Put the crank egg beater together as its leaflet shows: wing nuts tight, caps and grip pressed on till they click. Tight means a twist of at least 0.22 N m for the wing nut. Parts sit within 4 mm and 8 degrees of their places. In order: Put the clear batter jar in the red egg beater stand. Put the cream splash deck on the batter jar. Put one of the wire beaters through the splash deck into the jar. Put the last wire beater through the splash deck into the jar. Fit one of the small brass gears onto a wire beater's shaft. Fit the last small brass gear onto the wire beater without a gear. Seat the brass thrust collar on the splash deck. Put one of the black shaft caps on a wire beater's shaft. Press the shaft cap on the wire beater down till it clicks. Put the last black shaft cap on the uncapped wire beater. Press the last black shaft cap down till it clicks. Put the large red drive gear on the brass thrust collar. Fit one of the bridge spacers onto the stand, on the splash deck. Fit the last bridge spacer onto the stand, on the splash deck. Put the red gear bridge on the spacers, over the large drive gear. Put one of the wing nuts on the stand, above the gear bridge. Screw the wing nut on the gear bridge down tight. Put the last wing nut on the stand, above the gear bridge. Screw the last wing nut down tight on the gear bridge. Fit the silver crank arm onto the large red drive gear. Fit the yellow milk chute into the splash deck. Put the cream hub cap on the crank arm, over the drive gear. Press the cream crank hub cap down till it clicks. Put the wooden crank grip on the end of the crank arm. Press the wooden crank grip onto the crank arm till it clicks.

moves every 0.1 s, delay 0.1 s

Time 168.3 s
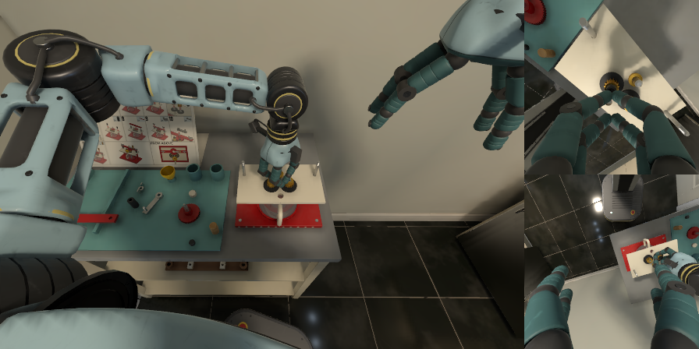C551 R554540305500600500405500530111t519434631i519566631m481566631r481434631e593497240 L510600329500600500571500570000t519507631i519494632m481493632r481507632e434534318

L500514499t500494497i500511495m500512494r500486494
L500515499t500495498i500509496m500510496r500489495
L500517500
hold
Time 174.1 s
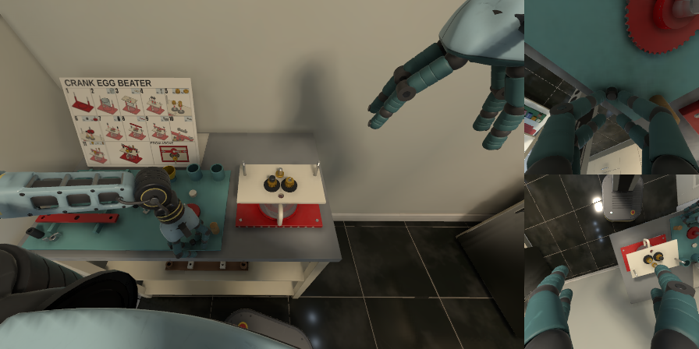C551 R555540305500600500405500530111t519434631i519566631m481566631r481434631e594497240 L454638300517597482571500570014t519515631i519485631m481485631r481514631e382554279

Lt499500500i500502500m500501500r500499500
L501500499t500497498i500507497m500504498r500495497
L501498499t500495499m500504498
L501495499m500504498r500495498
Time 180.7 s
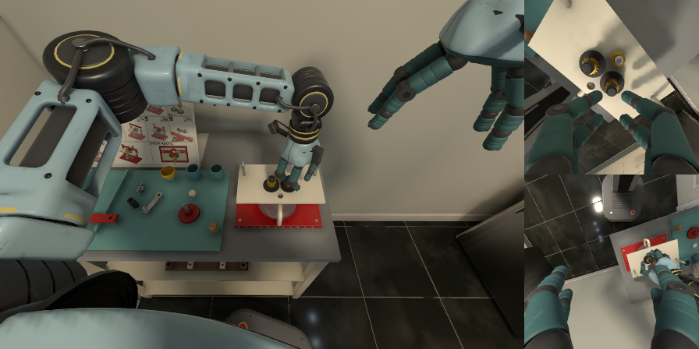C551 R554540305500600500405500530111t519434631i519566631m481566631r481434631e593497240 L521600328503600498571500571024t519520631i519480631m481480631r481520631e445534319

hold
hold
hold
Lt500495500i500506500m500505500r500496501
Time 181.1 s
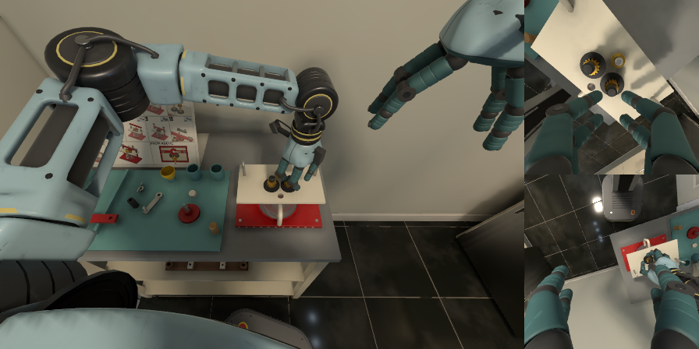C552 R554540305500600500405500530111t519434631i519566631m481566631r481434631e593497239 L521600328500600500571500571024t519520631i519480631m481480631r481520631e446534318

hold
Lt500495500i500506500m500505500r500496500
Lt500495500i500506500m500505500r500495500
Lt500495500i500506500m500505500r500494500
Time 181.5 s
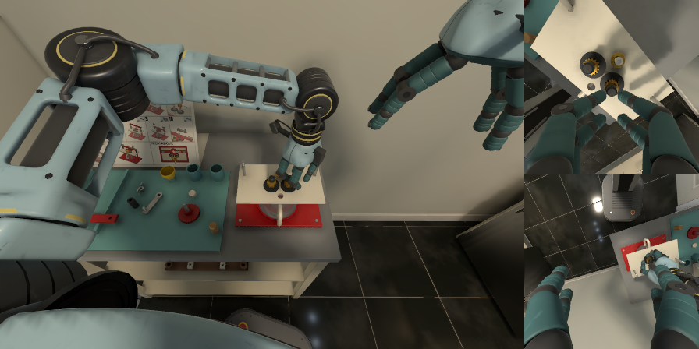C552 R554540305500600500405500530111t519434631i519566631m481566631r481434631e593497240 L521600328500600500571500571013t519515631i519486631m481485631r481516631e446534319

Lt500495500i500506500m500505500
Lt500495500i500506500m500505500r500495500
Lt500495500i500506500m500505500r500494500
Lt500495500m500505500r500494500
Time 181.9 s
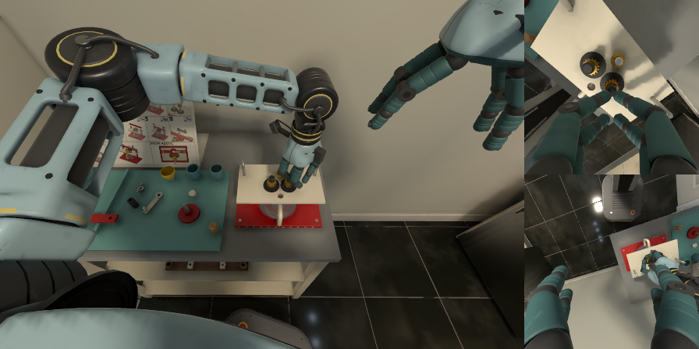C551 R554540305500600500405500530111t519434631i519566631m481566631r481434631e593497240 L521600328500600500571500571000t519509631i519492631m481491631r481510631e446534319

Lt500499499i500502499m500501499r500498499
L499502499t500491496i500515493m500513494r500487494
L499507499t500495498i500508497m500506498r500494497
L499510499499500500500r500495498
L500511499
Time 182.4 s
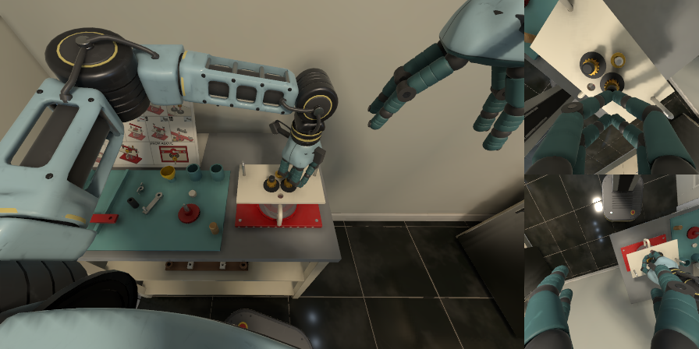C551 R554540305500600500405500530111t519434631i519566631m481566631r481434631e593497240 L521601328500600500571500571000t519507631i519495631m481494630r481506631e446534319

L500513500t500496498i500506497m500505498
L500514500t500494497i500509496m500508496r500492496
Lt500493497
Li500509497
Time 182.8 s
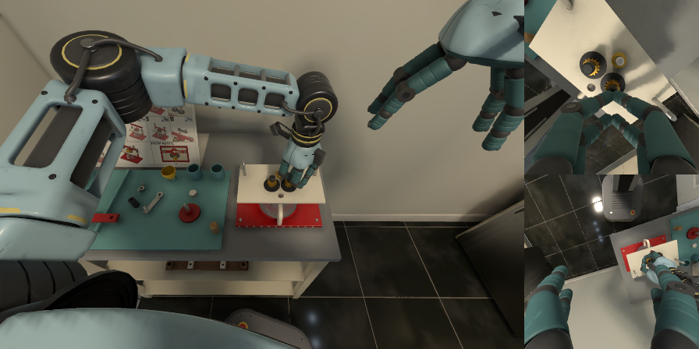C551 R555540305500600500405500530111t519434631i519566631m481566631r481434631e594497241 L521602329500600501571500571000t519508631i519496630m481494631r481506631e447535320

L500510500
L499504500
L499499500r500492497
L499496500
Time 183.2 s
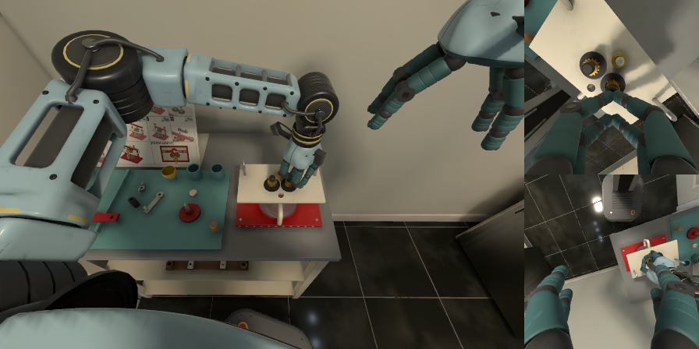C551 R555541305500600500405500530111t519434631i519566631m481566631r481434631e594497241 L522602329499600501571500571000t519508631i519496630m481494631r481506631e447535320

L499495500
L499495499500500499500t500493497i500510496m500509496r500491496
Lt500492497i500512495m500510496r500490495
Lt500491497i500513494m500511495r500489495
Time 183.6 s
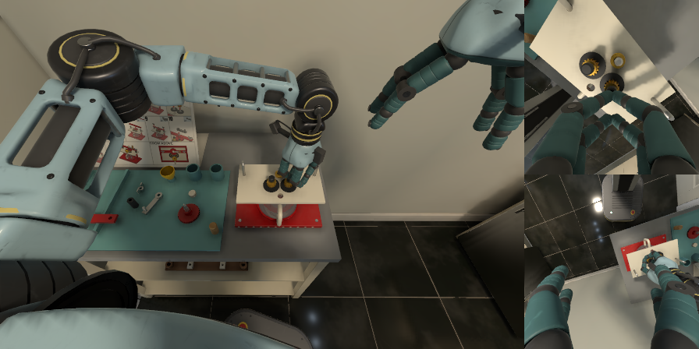C552 R555540305500600500405500530111t519434631i519566631m481566631r481434631e593497239 L521601328500600500571500571000t519507631i519495631m481494631r481506631e446534318

Lt500491496i500514493m500512494r500487494
Lt500490495i500515492m500514493r500486493
Lt500489495i500517491m500515492r500485492
Lt500492496i500514493m500512494r500488494
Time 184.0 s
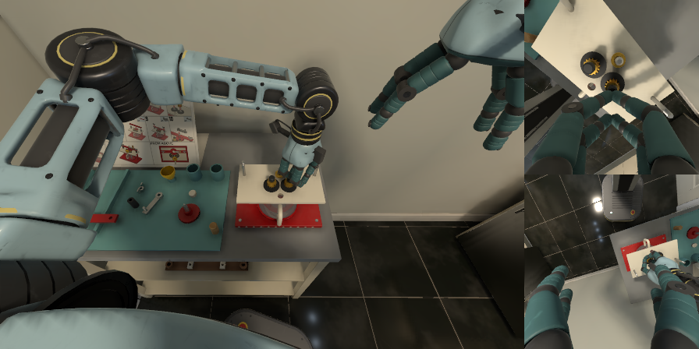C551 R554540305500600500405500530111t519434631i519566631m481566631r481434631e593497240 L521600328500600500571500571000t519506631i519495631m481494631r481506631e446534319

Lt500502498i500502496m500501497r500499497
Lt500512500i500488499m500489500r500511500
Lt500515500i500483500m500484500r500516500
Lt500512501i500485501m500486501r500514501
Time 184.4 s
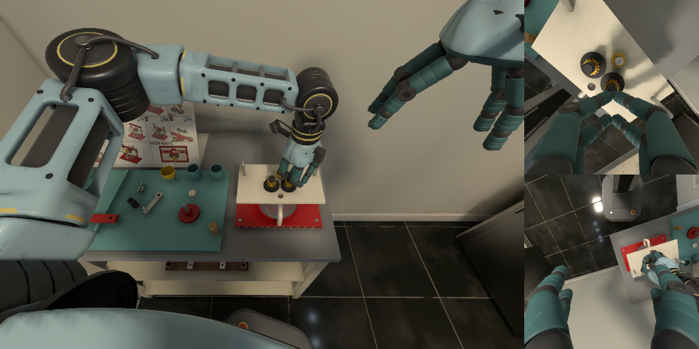C551 R554540305500600500405500530111t519434631i519566631m481566631r481434631e593497240 L521600328500600500571500571005t519512630i519491630m481490630r481510630e446534319

Lr500508501
hold
Li500499500m500499500
L499500500495500495500t500499500
L497500501487500486500i500501500m500501500r500499500
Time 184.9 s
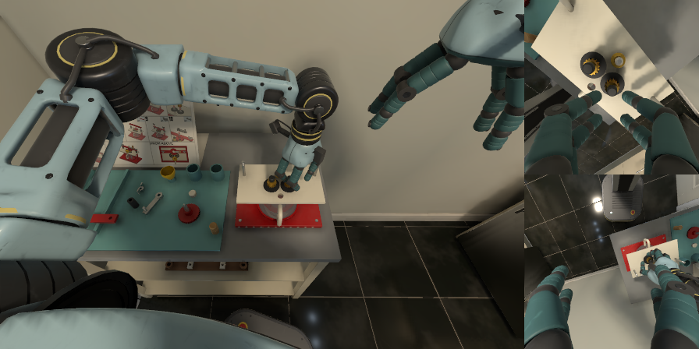C552 R554540305500600500405500530111t519434631i519566631m481566631r481434631e593497239 L521600328500600500571500571026t519521631i519479631m481479631r481521631e446534319

L496503502484500482500
L496508502
L497510501493500492500
hold
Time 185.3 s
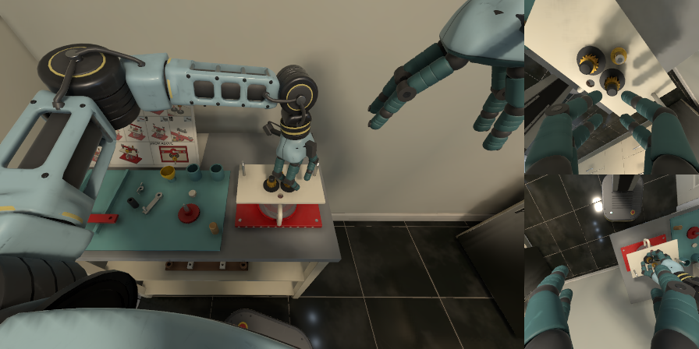C552 R554540305500600500405500530111t519434631i519566631m481566631r481434631e593497239 L521601329514598487571499571024t519520631i519480631m481480631r481520631e439539319

L500504498
hold
hold
hold
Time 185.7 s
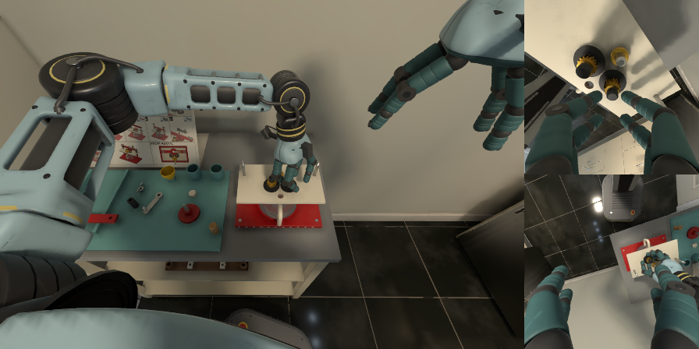C551 R554540305500600500405500530111t519434631i519566631m481566631r481434631e593497240 L521603329517597484571499571024t519520631i519480631m481480631r481520631e437541320

Lt500496500i500505500m500504500r500495500
hold
Lt500496500m500504500r500495500
Lt500496500i500505500m500504500r500495500
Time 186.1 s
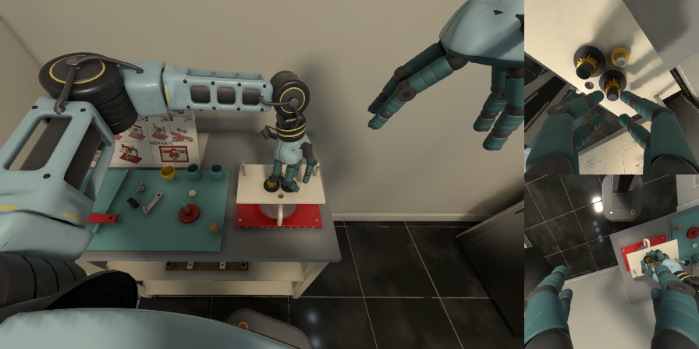C552 R554540305500600500405500530111t519434631i519566631m481566631r481434631e593497239 L521603329517597484571499571018t519517631i519483631m481482631r481517631e437541320

Lt500496500i500505500m500504500r500495500
Lt500501500m500504500r500495500
Lt500501500i500499500m500504500r500497500
Lt500498499i500503499m500501500r500498499
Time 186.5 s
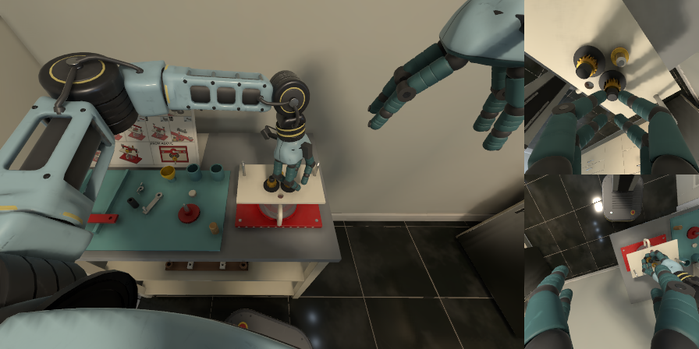C552 R554540305500600500405500530111t519434631i519566631m481566631r481434631e593497239 L521603329517597484571499571013t519516631i519486632m481487631r481511631e437541320

Lt500493498i500507497m500505498r500494497
Li500508497
L500499499
L500496499
L500494499t500496499r500499500
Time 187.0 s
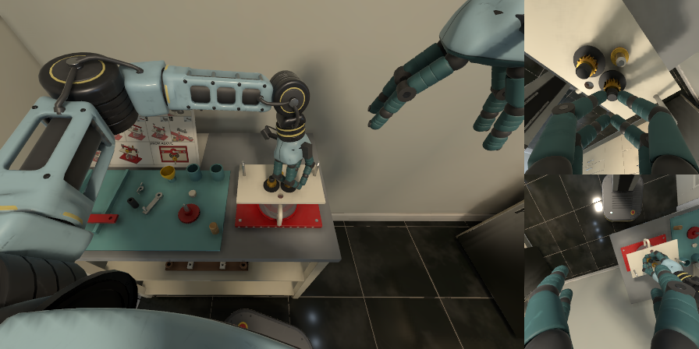C552 R554540305500600500405500530111t519434631i519566631m481566631r481434631e593497239 L521603329517597484571499571011t519514631i519487631m481491629r481506629e437541319

L500494499
hold
hold
hold
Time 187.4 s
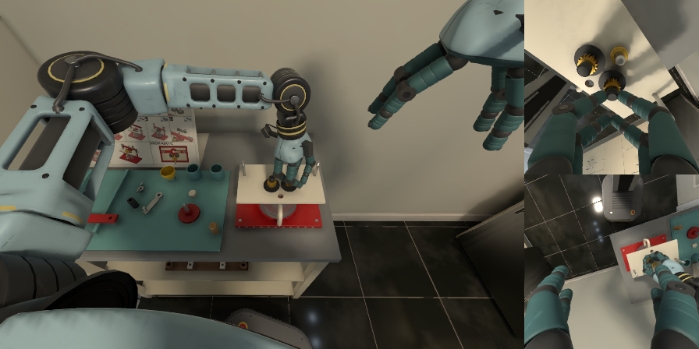C552 R554540305500600500405500530111t519434631i519566631m481566631r481434631e593497239 L521602329517597484571499571012t519515631i519487631m481491629r481506629e437540319

L499499499
hold
hold
L499502499
L499504499
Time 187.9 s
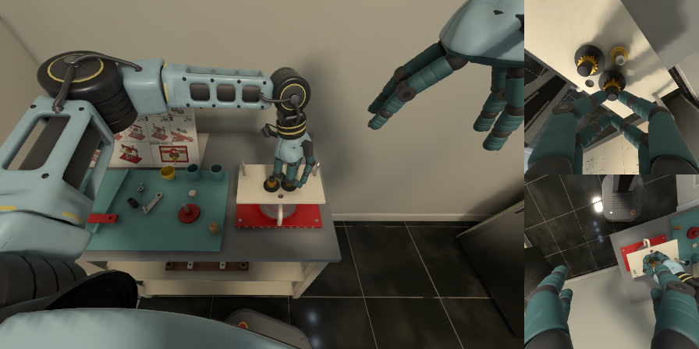C552 R554540305500600500405500530111t519434631i519566631m481566631r481434631e593497239 L521602329517597484571499571012t519515631i519487631m481491629r481506629e437540319

L499504499
hold
L500501499
hold
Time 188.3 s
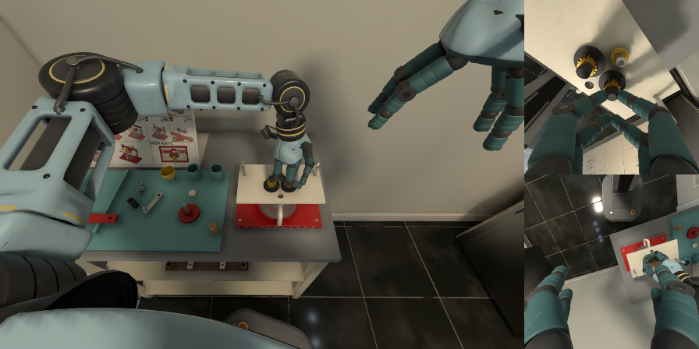C552 R554540305500600500405500530111t519434631i519566631m481566631r481434631e593497239 L521603329517597484571499571012t519515631i519487631m481491629r481506629e437541320

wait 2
Lt500498499i500504499m500501500
Lt500501500i500501500m500501500r500501500
Lt500502500i500498500m500498500r500502500
Lt500504500i500496500m500495500r500505500
Lt500506500i500493500m500492501r500511501
Lt500504500m500491501r500511501
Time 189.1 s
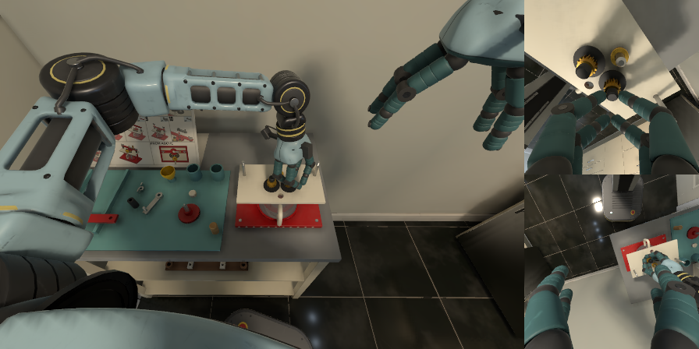C551 R554540305500600500405500530111t519434631i519566631m481566631r481434631e593497240 L521603329517597484571499571016t519517631i519485631m481490629r481508629e437541320

Li500496500m500493501r500509501
Lm500495501r500506501
hold
hold
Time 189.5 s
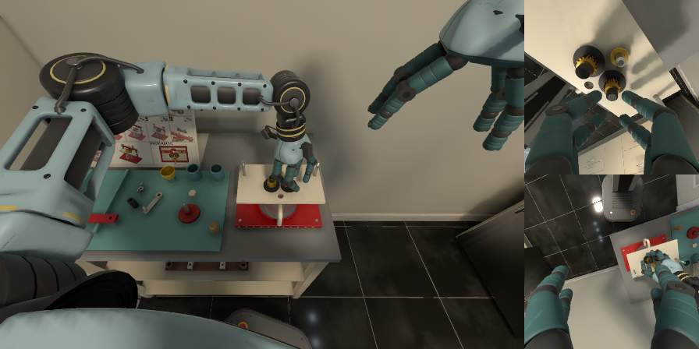C552 R554540305500600500405500530111t519434631i519566631m481566631r481434631e593497239 L521603329517597484571499571025t519521631i519479631m481481631r481519631e437541320

L499494499
L499487499
L493478498500499500500m500499500
L482472498500497500500
L464473497500495500500
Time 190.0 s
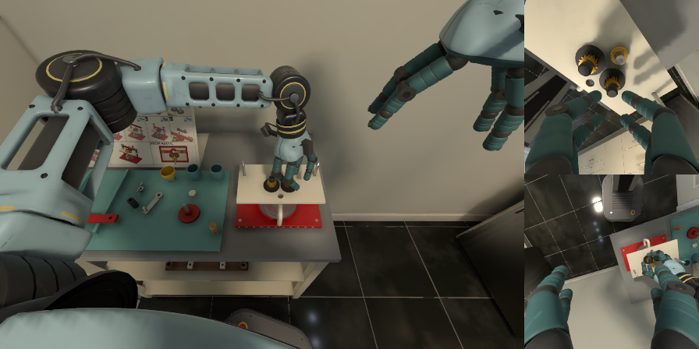C552 R554540305500600500405500530111t519434631i519566631m481566631r481434631e593497239 L520600329517597484571499571025t519521631i519479631m481480631r481520631e437540319

L444480496500491500500e446492485
L428489495499489500500e432497477
L419496494499487500500
L416501493498487500500
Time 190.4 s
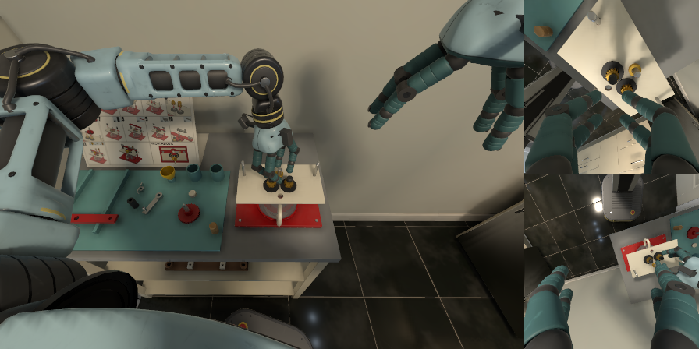C552 R554541305500600500405500530111t519434631i519566631m481566631r481434631e593497239 L506593328519597486565498576025t519521631i519479631m481479631r481520631e422537315

L415507493498487500500
L418516493498487500500
L422528493498487500500
L428540493499488501500
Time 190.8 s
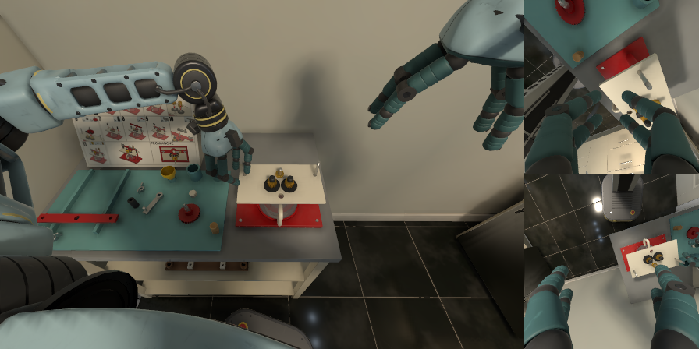C551 R555540305500600500405500530111t519434631i519566631m481566631r481434631e594497240 L481595327522597488553498585025t519521631i519479631m481479631r481520631e399542302

L433550493499489501500
L440554494499491501500
L448553494499492501500
L459546495500494501500
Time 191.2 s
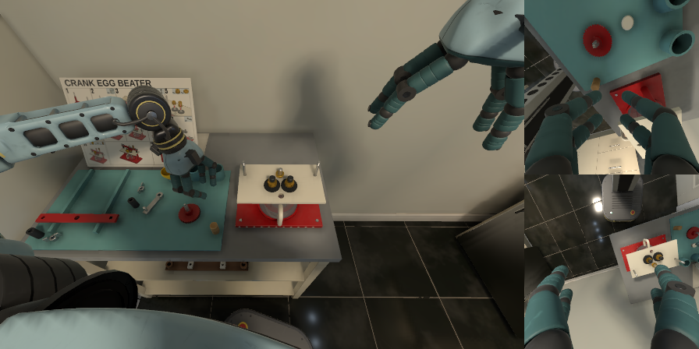C551 R555540305500600500405500530111t519434631i519566631m481566631r481434631e594497240 L462606326524597490543499590025t519521631i519479631m481479631r481520631e385550285

L472537496500495501500
L483526497
L491514498
hold
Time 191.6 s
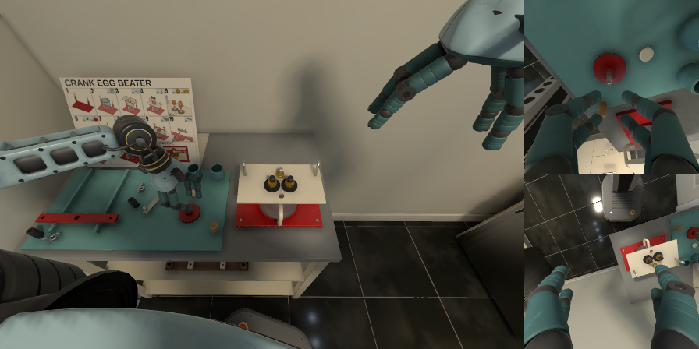C551 R555540305500600500405500530111t519434631i519566631m481566631r481434631e594497240 L449622325524597491537500593025t519521631i519479631m481479631r481520631e382553278

hold
hold
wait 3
L502499499
hold
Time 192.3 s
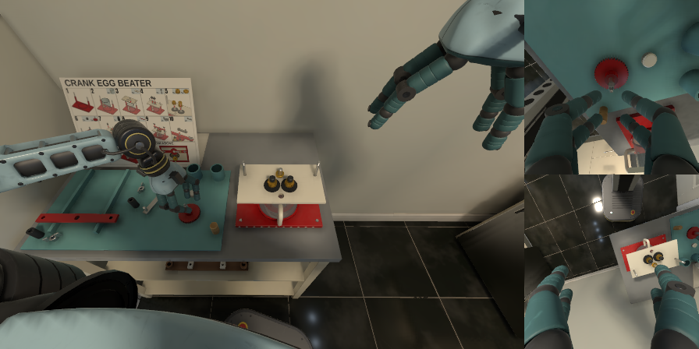C551 R555540305500600500405500530111t519434631i519566631m481566631r481434631e594497240 L448623324524597491536500593025t519521631i519479631m481479631r481520631e381553277

hold
hold
hold
L501506498t500497499i500504498m500503499r500497499
L501513497500501501500t500495499i500508498m500506499r500494499
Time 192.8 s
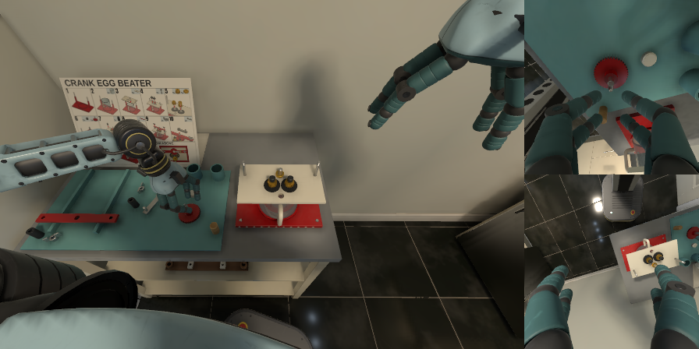C551 R555540305500600500405500530111t519434631i519566631m481566631r481434631e594497240 L448623324524597491536500593025t519521631i519479631m481479631r481520631e381553277

L501518497t500498499i500503499m500502499r500498499
L500517498t500497499i500506499m500505499r500495499
L500512499t500502501i500497501m500498501r500502501
L500507499501500500500
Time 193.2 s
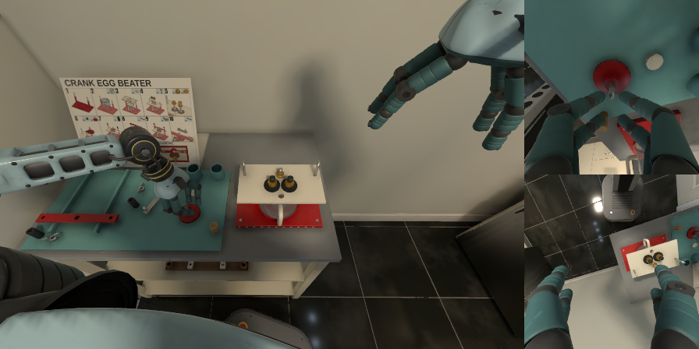C551 R555540305500600500405500530111t519434631i519566631m481566631r481434631e594497240 L448628324523597490537501593016t519517630i519485630m481484630r481516630e382553279

hold
hold
hold
Lr500501500
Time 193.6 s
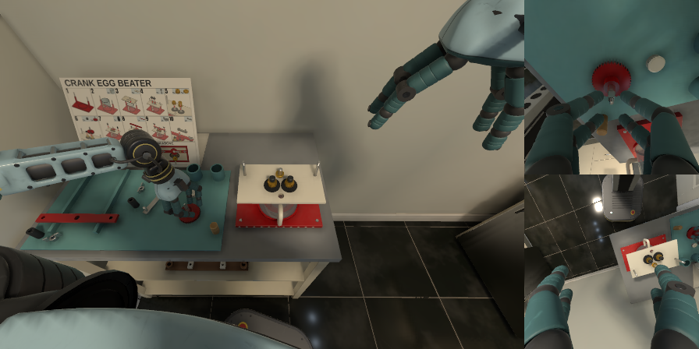C551 R555540305500600500405500530111t519434631i519566631m481566631r481434631e594497240 L448630324523597491537500593021t519519631i519481631m481481631r481518631e382553279

Lt500495500i500504500m500505500r500495500
hold
Lt500495500i500504500m500505500
Lt500495500i500504500m500505500r500495500
Lt500495500i500504500m500505500r500495500
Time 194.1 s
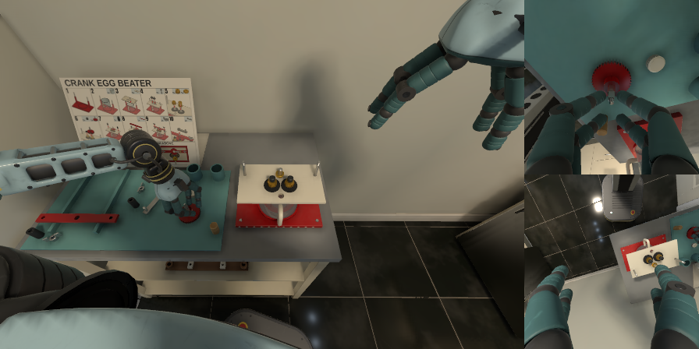C551 R555540305500600500405500530111t519434631i519566631m481566631r481434631e594497240 L448630324523597491537500593013t519514631i519485631m481486631r481514631e382553279

Lt500495500i500504500m500505500
Lt500495500i500504500m500505500r500495500
Lt500500499i500502500m500505500r500495500
Lt500501499i500499500m500505500r500495500
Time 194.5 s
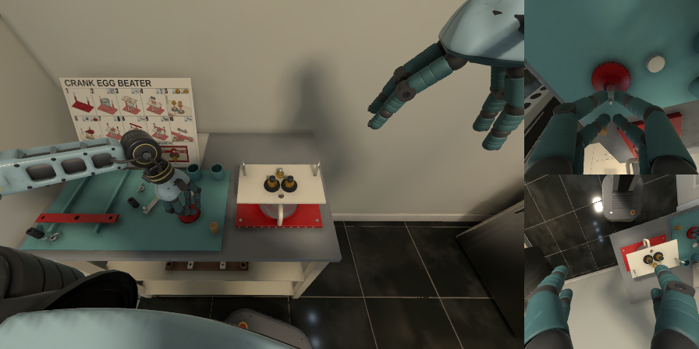C551 R555540305500600500405500530111t519434631i519566631m481566631r481434631e594497240 L448630324523597491537500593005t519510632i519488631m481491631r481509631e382553279

Lt500494498i500506498m500505498r500496498
Lt500486494i500518491m500516491r500485491
Lt500479490i500528484m500526483r500475483
L501498499t500479489i500531481m500527481r500472481
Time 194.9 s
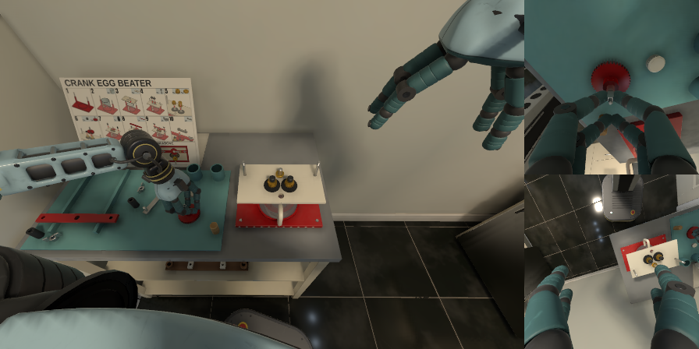C551 R555540305500600500405500530111t519434631i519566631m481566631r481434631e594497240 L448630324523597491537500593003t519508631i519489631m481494631r481506631e382553279

L501495499t500480489r500473482
L501491499
L503483499
L507474500500499500500
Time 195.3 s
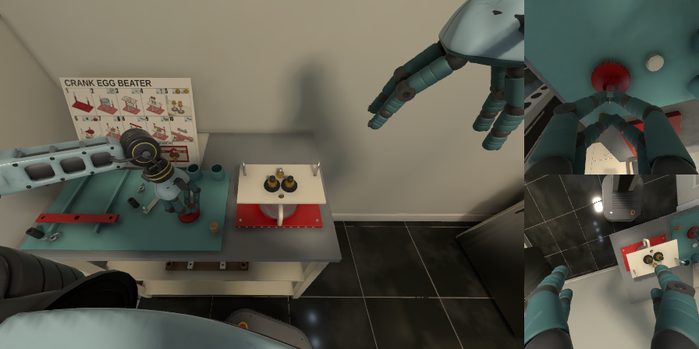C551 R555540305500600500405500530111t519434631i519566631m481566631r481434631e594497240 L448629324523597491537500593001t519507630i519489631m481495630r481505630e382553279

L515462502500498500500
L522451504500497500500
L529440506500495500500
L534433508500495500500
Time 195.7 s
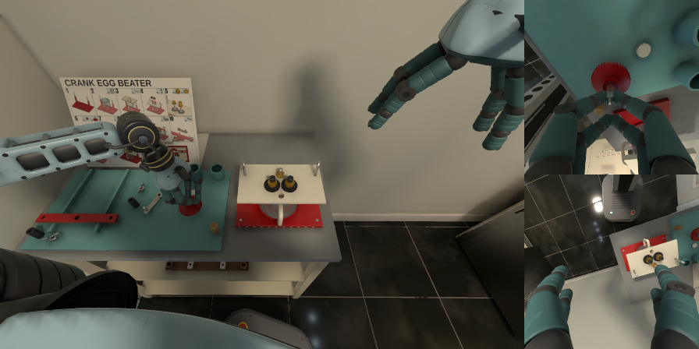C551 R555540305500600500405500530111t519434631i519566631m481566631r481434631e594497240 L453617325524597492535500594001t519507630i519489631m481495630r481505630e382552279

Re500500501 L537429508501494499500e516481528
L539428508500494499500
L544431509500493499500
L550438510500492500500
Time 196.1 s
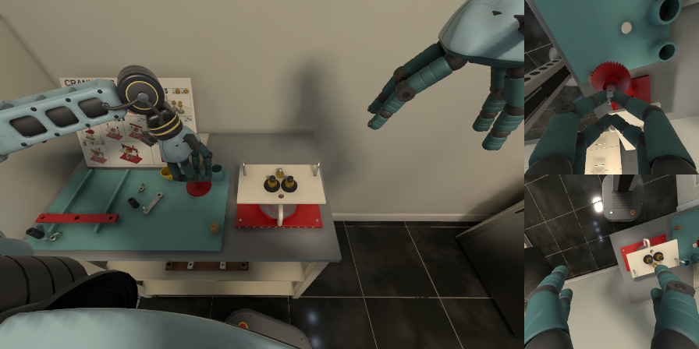C551 R555540305500600500405500530111t519434631i519566631m481566631r481434631e594497240 L464595328524597494529499596001t519507630i519489631m481495630r481505630e386548287

L560451512501491500500
L569465514501489499500
L576479515501488499500e556472542
L580490517501488499500e563474539
